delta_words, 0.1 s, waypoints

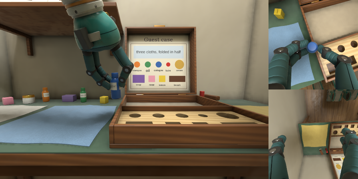R 420 -252 102, 0 100 0, -100 0 0, 126, tips 0 -75 146, 12 74 147, -12 74 147. L -48 14 280, 21 81 54, 93 0 -36, 18, tips 0 17 145, 12 -19 146, -12 -18 146. Base. Head 0 7. Camera 119, 0 12 99, 100 0 0

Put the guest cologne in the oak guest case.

R right 1 tipaway 0 L right 72 down 4 near 21 tipaway 0 close 14t500489495i500510497m500509497 B500500500 E496503
